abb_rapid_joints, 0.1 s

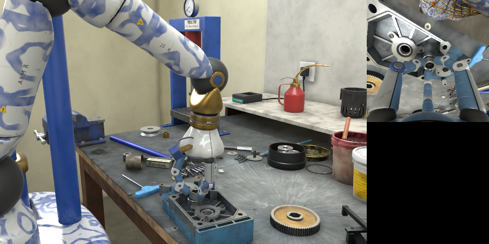R joints -60 16 22 111 0 58 -89, 110 388 61, -10 -5 -99, -98 16 10, 23, tips 0 -15 146, 19 11 146, -19 11 147. Torso joints 453. Camera 691 -1 393, -83 51 -25, 52 85 -1
MoveAbsJ [-60.3,15.8,22.0,110.6,-0.4,58.1,-89.0], vmax, fine, tool0;
g_MoveTo 23.1;
Set_thumb [0.0,-15.2,146.2];
Set_index [18.6,11.4,146.4];
Set_middle [-18.8,10.6,146.7];
Set_torso [452.9];

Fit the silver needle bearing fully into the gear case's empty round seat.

MoveAbsJ [-59.3,14.8,22.3,112.3,0.9,55.6,-90.6], vmax, fine, tool0;
g_MoveTo 8.3;
Set_thumb [0.0,-15.2,147.2];
Set_index [17.6,10.4,146.4];
Set_middle [-17.9,10.6,146.7];
